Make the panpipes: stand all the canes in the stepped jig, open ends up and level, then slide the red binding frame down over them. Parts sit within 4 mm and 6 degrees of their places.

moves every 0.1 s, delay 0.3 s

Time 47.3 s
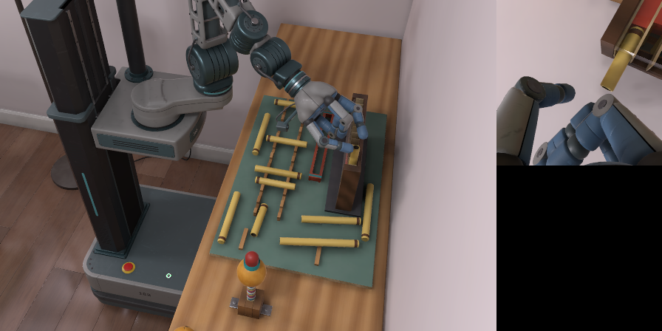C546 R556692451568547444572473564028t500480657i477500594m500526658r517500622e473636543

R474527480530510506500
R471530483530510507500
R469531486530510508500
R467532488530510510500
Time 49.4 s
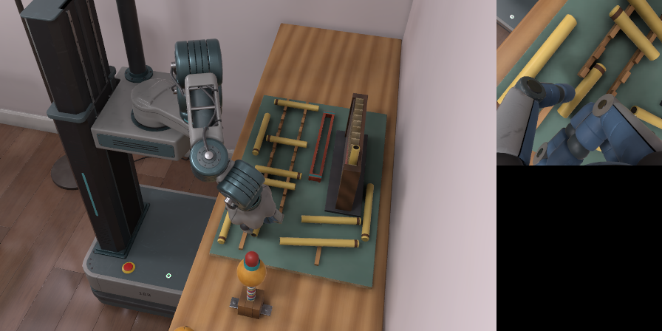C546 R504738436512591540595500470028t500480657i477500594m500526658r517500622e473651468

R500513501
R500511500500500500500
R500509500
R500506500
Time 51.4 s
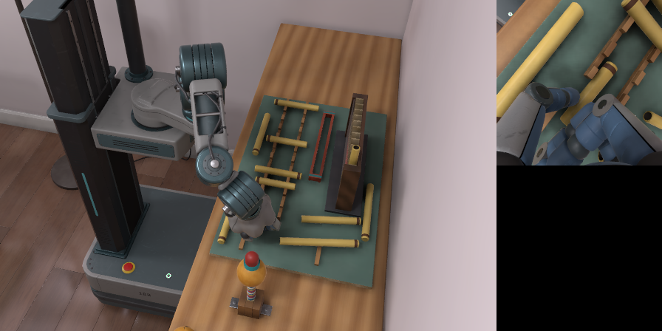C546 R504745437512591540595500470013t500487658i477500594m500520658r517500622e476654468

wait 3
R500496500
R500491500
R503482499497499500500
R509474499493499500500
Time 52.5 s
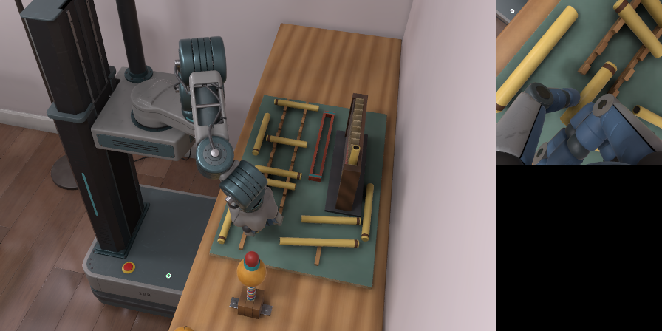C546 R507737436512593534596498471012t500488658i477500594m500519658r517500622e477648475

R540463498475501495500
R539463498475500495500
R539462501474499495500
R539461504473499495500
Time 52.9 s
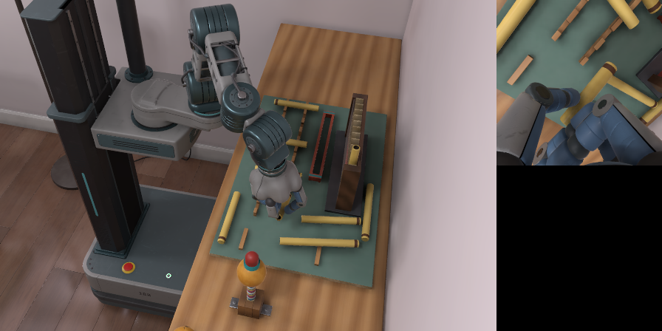C546 R522721433517599503595485473012t500488658i477500594m500519658r517500622e483642497

R537461508473498495500
R535461511473496495500
R533462516473495497500
R531463521472494499500
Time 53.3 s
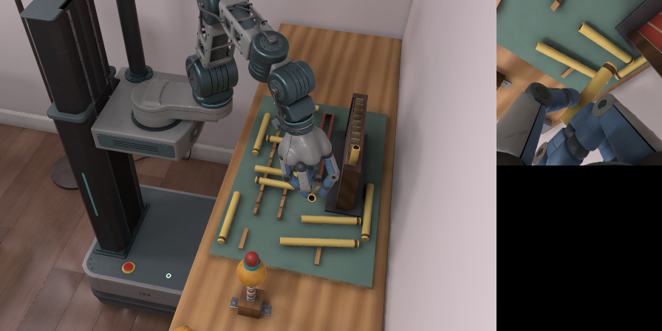C546 R536707433523593472594471481012t500488658i477500594m500519658r517500622e484639513

R528466527472493501500
R525470533473492504500
R521477539474491507500
R517485543475490511500
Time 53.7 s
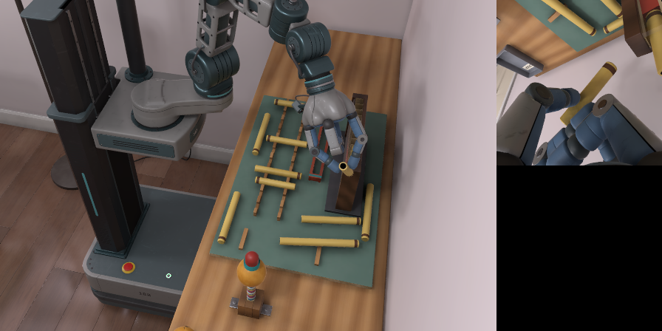C546 R551690438531574441593462502012t500488658i477500594m500519658r517500622e483637531

R510496540479491514500
R504505534484492515500
R500509523489495513500
R499507513493497509500
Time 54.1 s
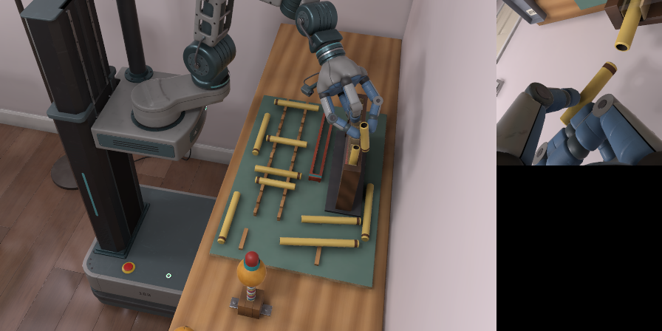C546 R559679453535551422593476527012t500488658i477500594m500519658r517500622e481636545

R499504506
hold
hold
hold
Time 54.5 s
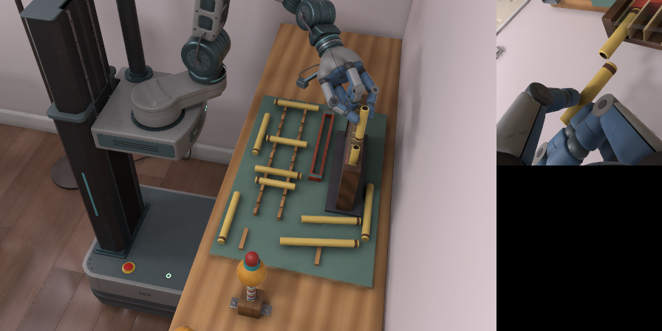C546 R560682464534543416593500537012t500488658i477500594m500519658r517500622e480637551

hold
hold
R500506499
R500514499
R500522499
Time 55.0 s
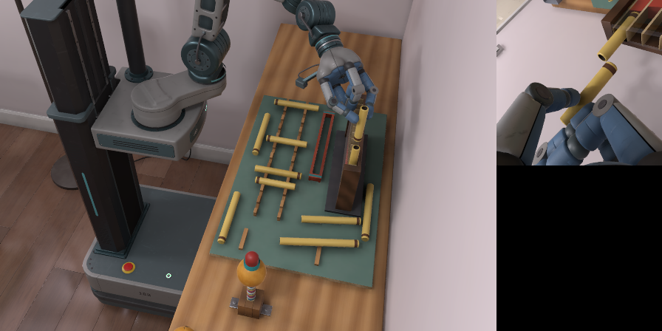C546 R560682464534543416593500537012t500488658i477500594m500519658r517500622e480637551

R500526500
R501523500
R501519500500500501500
R500516500
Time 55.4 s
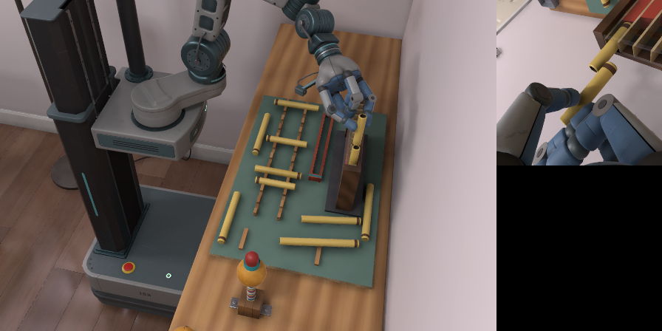C546 R560690464534543416593499537012t500488658i477500594m500519658r517500622e483637550

R500516501500500500500
R500521501
R500525500
R500522500
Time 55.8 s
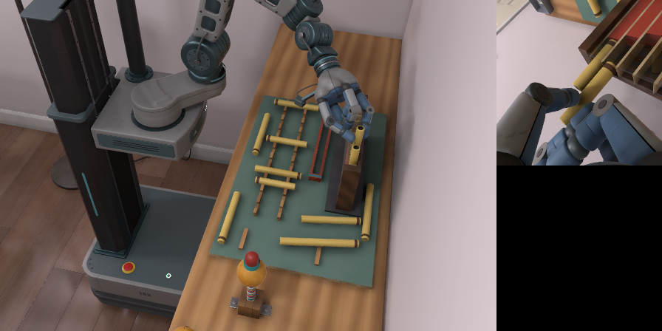C546 R560697464533543416593500537012t500488658i477500594m500519658r517500622e486638550

R499515500
R499508500
hold
hold
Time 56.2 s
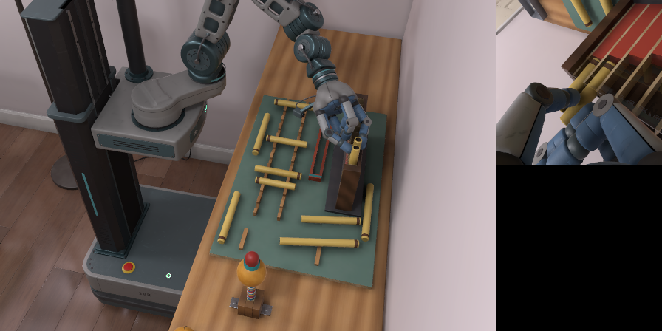C546 R560706464533543416593500537012t500488658i477500594m500519658r517500622e490640548

Rt500490500m500508500
Rt500489498m500508499
Rt500489498
Rt500494499m500506500
Rt500500501m500502500
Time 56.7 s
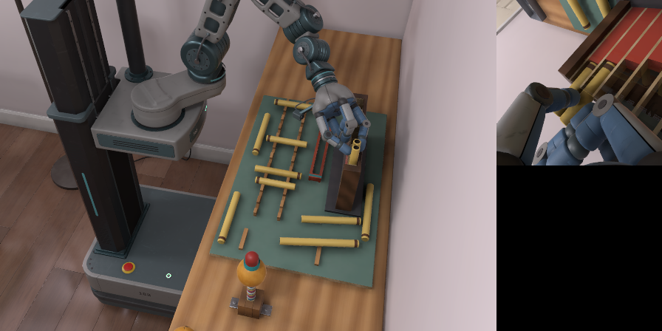C546 R560707464534543416593500537013t500487657i477500594m500519657r517500622e490640548

Rt500503502m500500501
hold
hold
hold
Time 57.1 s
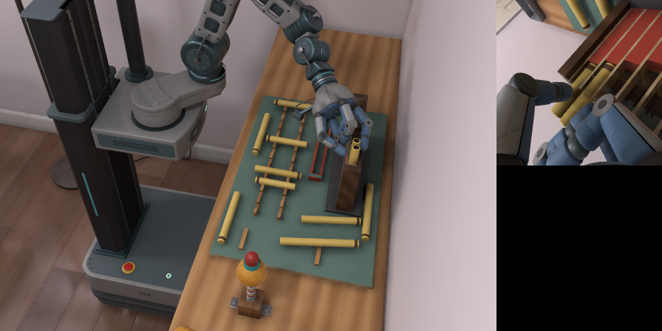C546 R560707464533543416593500537031t500477656i477500594m500527657r517500622e491640548

hold
hold
R500495500
R500489501499500500500
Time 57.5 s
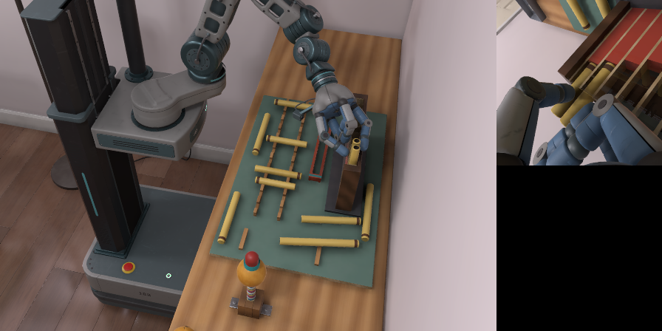C546 R560707464533543416593500537028t500480658i477500594m500527658r517500622e491640548

R499479504e489497509
R497474509501500501500
R492476515507498505500
R488486519514496511500
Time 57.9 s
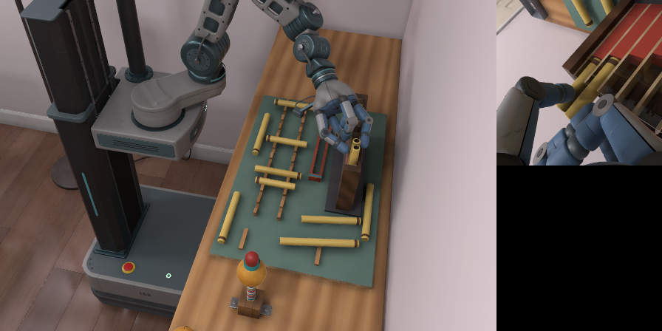C546 R560702465533542416593500537028t500480658i477500594m500527658r517500622e488639550

R481498515518494516500
R477510509520494519500
R474519500521493521500
R475524495522492521500
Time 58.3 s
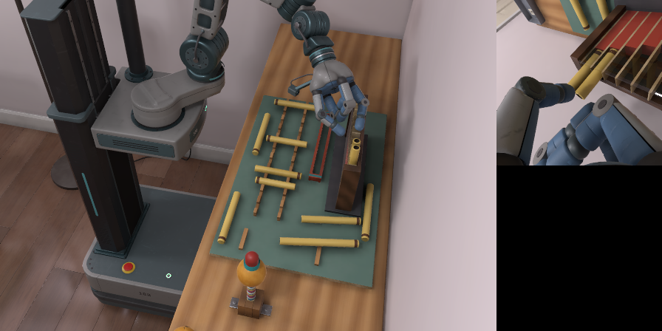C546 R556696471531556424591505541028t500480658i477500594m500527658r517500622e480637553

R476528492523490520500
R478530490524488519500
R481531488524485517500
R484531488523483515500
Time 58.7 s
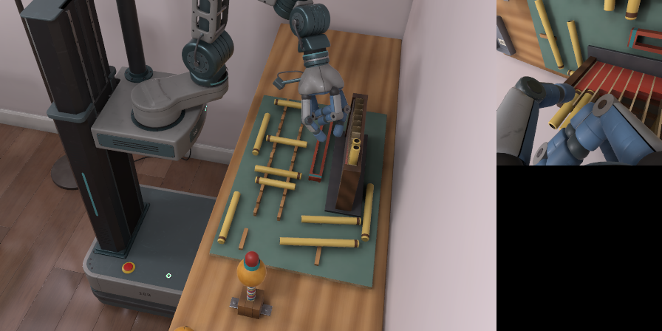C546 R545705472518583447583517554028t500480657i477500594m500527658r517500622e477636548

R485531488523482513500
R485531489523481511500
R485530488523479509500
R486529489522479507500
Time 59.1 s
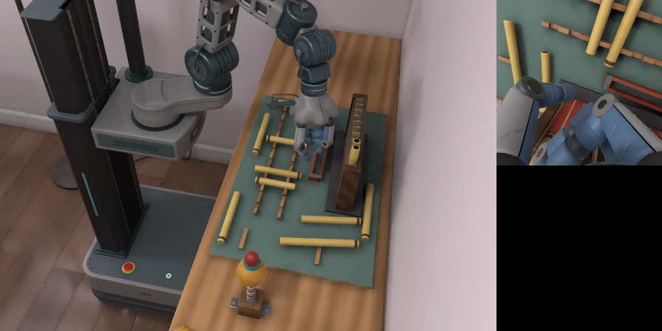C546 R537718469504598480564513576028t500480657i477500594m500527658r517500622e484637534

R487526490520481504500
R488522492517483502500
R491515495512488500500
R495509497508492500500
